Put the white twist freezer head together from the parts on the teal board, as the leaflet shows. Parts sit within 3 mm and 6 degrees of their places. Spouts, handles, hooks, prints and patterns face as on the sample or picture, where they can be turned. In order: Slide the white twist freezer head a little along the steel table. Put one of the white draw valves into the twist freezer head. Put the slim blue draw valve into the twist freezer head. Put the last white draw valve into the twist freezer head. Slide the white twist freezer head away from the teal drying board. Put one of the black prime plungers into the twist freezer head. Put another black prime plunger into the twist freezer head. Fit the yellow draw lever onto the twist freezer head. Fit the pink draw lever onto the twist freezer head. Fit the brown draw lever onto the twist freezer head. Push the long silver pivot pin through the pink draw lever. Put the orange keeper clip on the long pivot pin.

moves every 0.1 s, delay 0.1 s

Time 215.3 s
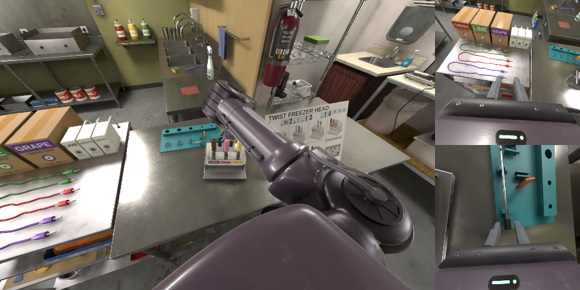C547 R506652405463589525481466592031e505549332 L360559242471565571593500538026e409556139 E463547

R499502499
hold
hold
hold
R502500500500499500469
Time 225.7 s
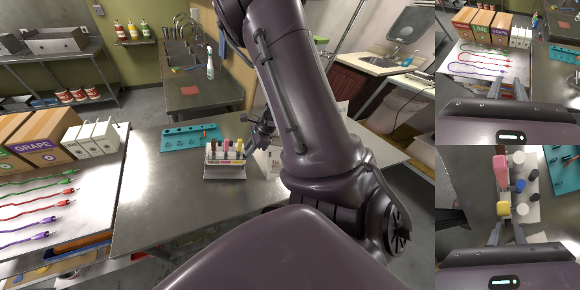C547 R531615349469595500501500600024e513499311 L360559242471564571593500538026e409556139 E463547

R503473507502508507500e517484489
R501483511503512510500e524488497
R502488513504513511500e525491501
R503486513504514512500
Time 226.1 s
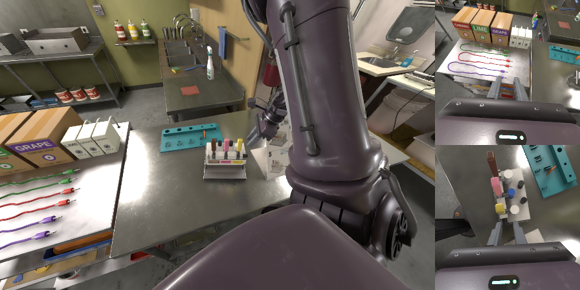C547 R532604352460592507512497599024e520492307 L360559242471564571593500538026e409556140 E463547

R504483513504515512500
R504481513504514511500
R504476514505514511500
R502469516505514512500
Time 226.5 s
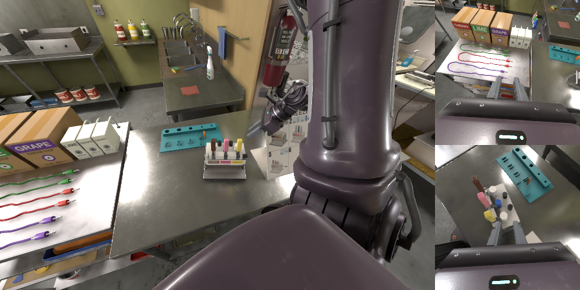C547 R533596359447581525537495593024e532487304 L360559242471564571593500538026e408556140 E463547

R501461519504514511500
R500453521503512510500e498492483
R499452520503510508500
R497456517503508506500
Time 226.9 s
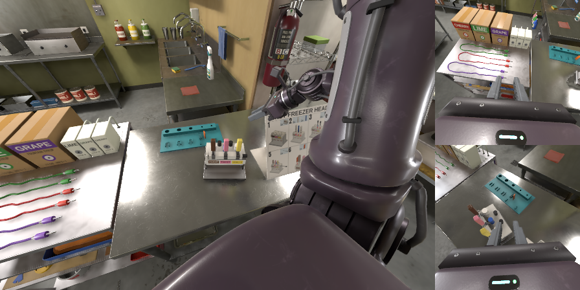C547 R533580366442572539553497585024e533484298 L360559242471564571593500538026e408556140 E463547

R498463514502506505500
R499469511501504504500
R500478508501503503500
R500485505501502502500
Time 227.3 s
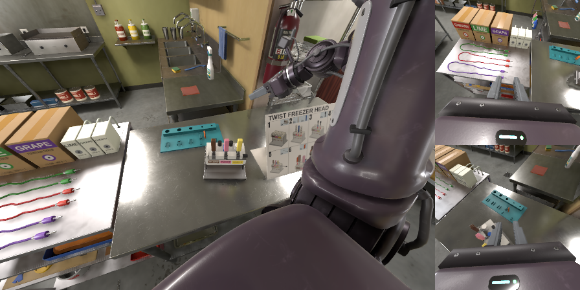C547 R532562373441566547562500579024e533481290 L360559242471564571593500538026e408556140 E463547

R501492503
hold
R501500499500500501500
R501500499
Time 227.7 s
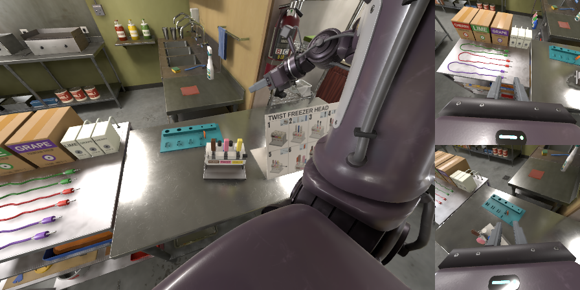C547 R531559374441565548563500578024e533481289 L360559242471564571593500538026e408556140 E463547

hold
hold
R502500500
R503500500
hold
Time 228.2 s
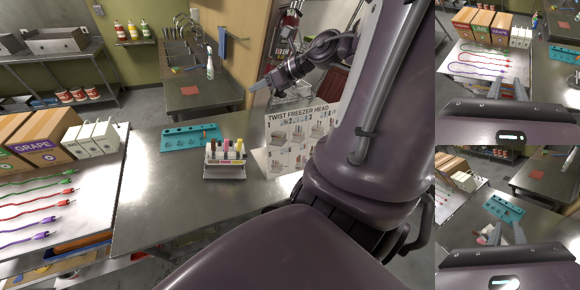C547 R531559375440564548563500578024e533481290 L360559242471564571593500538026e408556140 E463547

R502500499
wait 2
B500500498
B500500493
B500500485
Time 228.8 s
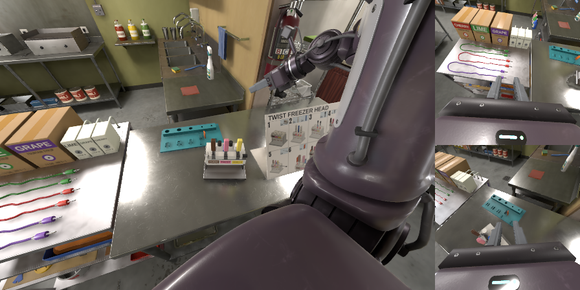C547 R532559374440564548563500578024e534481290 L360559242471564571593500538026e408556140 E463547

B500500476
B500500467
B500500459
B500500452
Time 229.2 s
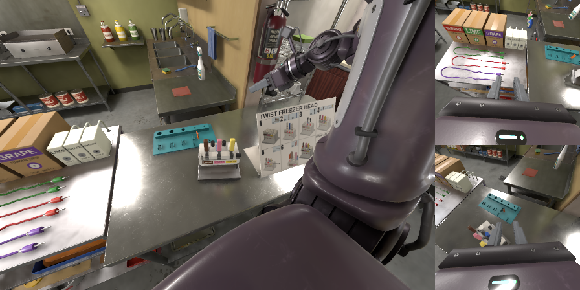C547 R532559374440564548563500578024e535481289 L360559242471564571593500538026e407556142 E463547

B500500445
B500500439
B500500433
B500500429
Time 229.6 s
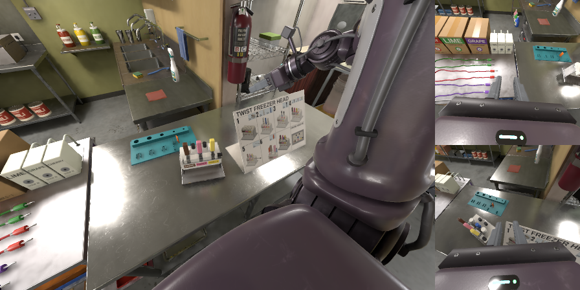C547 R532559374440564548563500578024e536481289 L360559242471564571593500538026e406556143 E463547

B500500425
B500500422
B500500420
B500500419
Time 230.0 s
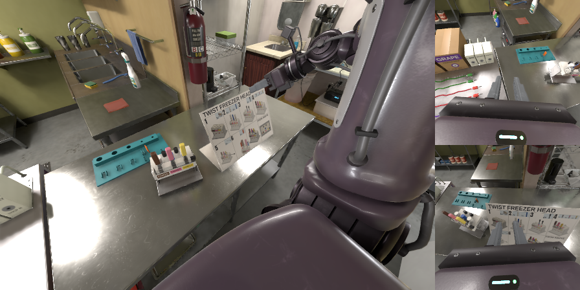C547 R532559374440564548563500578024e534481290 L360559242471565571593500538026e408556140 E463547

B500500419
B500500420
B500500423
B500500426
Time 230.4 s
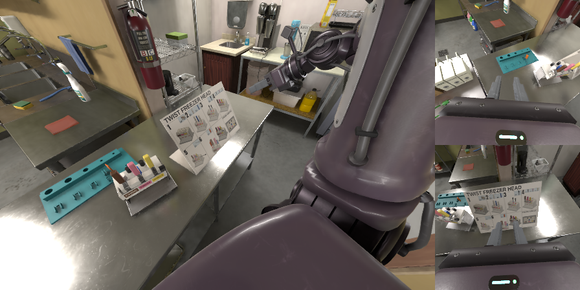C547 R532559374440564548563500578024e534481289 L360559242471565571593500538026e408556140 E463547

B500500429
B500500434
B500500440
B500500447
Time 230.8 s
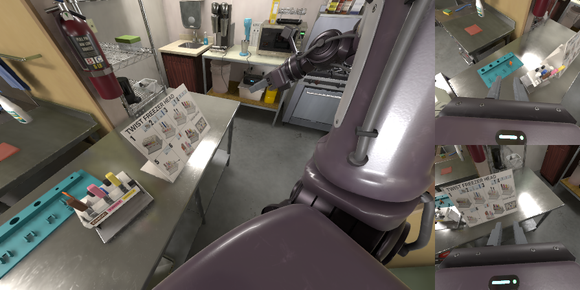C547 R532559374440564548563500578024e534481289 L360559242471565571593500538026e408556140 E463547

B500500454
B500500461
B500500469
B500500478
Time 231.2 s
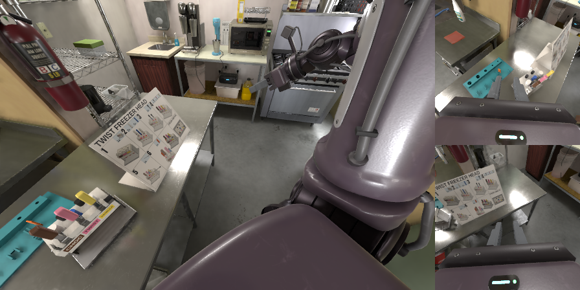C547 R532559374440564548563500578024e534481289 L360559242471565571593500538026e408556140 E463547

B500500487
hold
hold
B500500500
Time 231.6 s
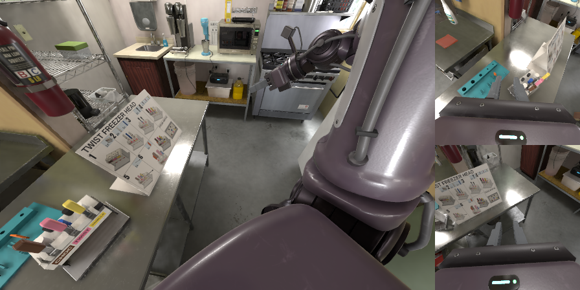C547 R532560374440564548563500578024e534481289 L360559242471565571593500538026e408556140 E463547

E508500
E529500
E558500
E591500
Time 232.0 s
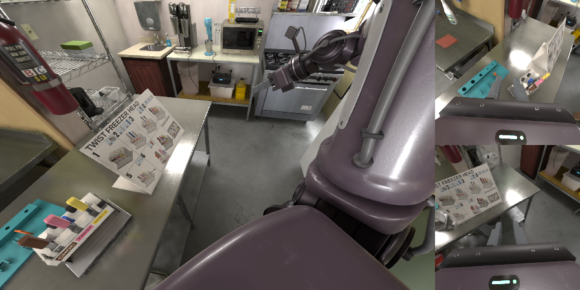C547 R541559372444564552568500574024e537481287 L361559251476564573595500532026e403556146 E467547

E619500
E640499
E651499
E653500
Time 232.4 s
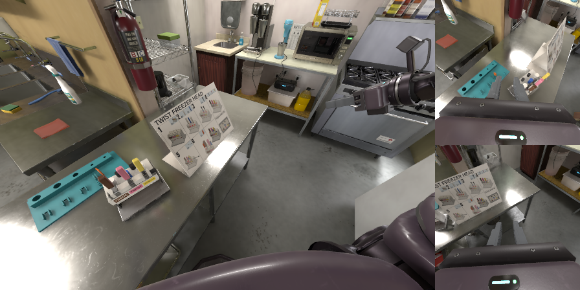C547 R596559342470564571592500539024e558481266 L382559308509564576599500489026e376556194 E492547

E644500
E625500
E597500
E563500
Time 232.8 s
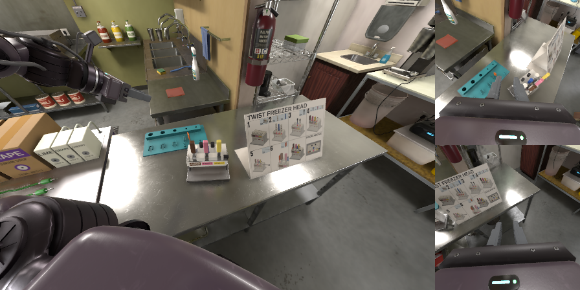C547 R644559263518564574597500476024e568481225 L451559362552564556573500432026e379556275 E528547

hold
hold
hold
hold
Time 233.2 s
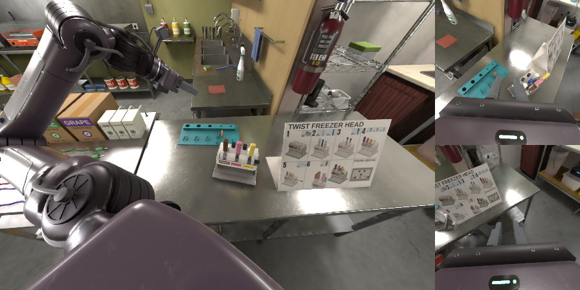C547 R647559231533564569590500456024e565481211 L481559370563564544557500418026e391556300 E541547

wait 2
L500500499500500500515
L501505502500501500500
L503511505500502500500e498495494
L504517509501503499500e496493492
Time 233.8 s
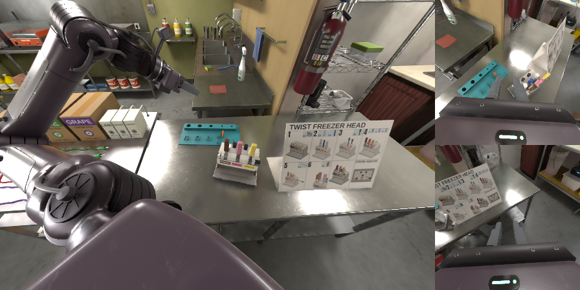C547 R647560231534564569590500456024e565481211 L481560371563565543556500417026e392556300 E541547

L506523512501504499500e498496497
L507530516501505499500e501500501
L509536520501505499500
L510540522501506498500
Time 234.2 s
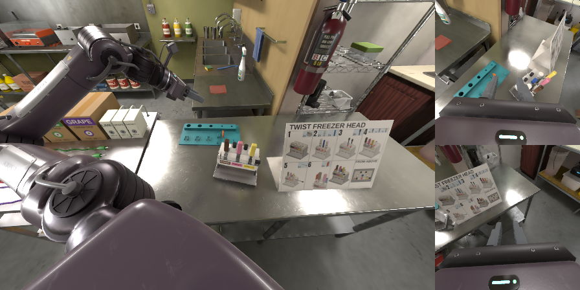C547 R647559231534564569590500456024e565481211 L484570377566564539551500414041e391554299 E541547

L510542523501507498500
L510544524501507498500
L511544524501507498500
L511544524501507499500
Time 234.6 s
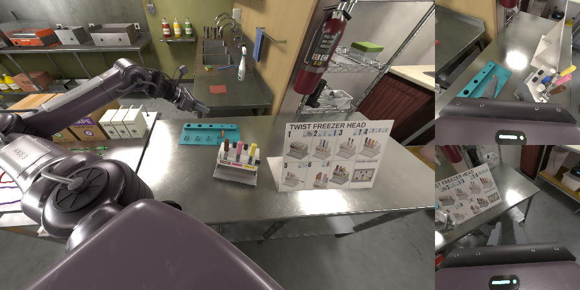C547 R647559231534564569590500456024e565481210 L489592389572561532541499409041e395552306 E541547

L511544524501507499500
L511543524501507498500
L511543524501507498500
L511543523501507499500
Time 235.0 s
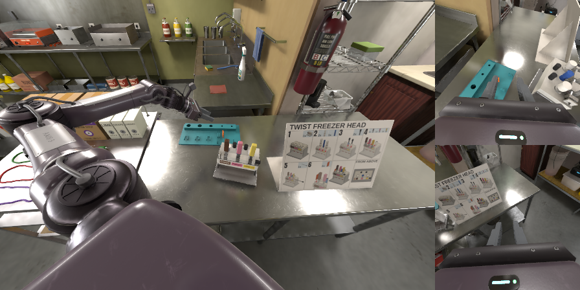C547 R647559231534564569590500456024e565481210 L493609398576560525532499405041e401552316 E541547

L511543522501506499500
L511540520501505499500
L511536515501504499500e531512524
L511529509501503499500e527510519
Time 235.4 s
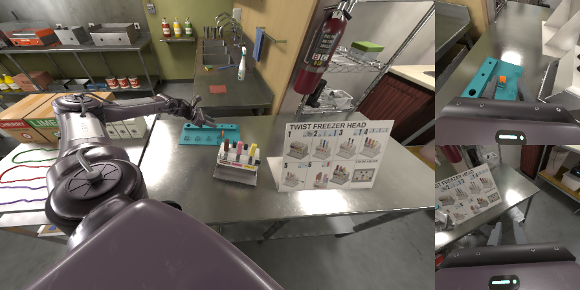C547 R647559231534564569590500456024e565480210 L498630409580558518522500402041e417557331 E541547

L509523505
L507517502
L504512499
L502505499
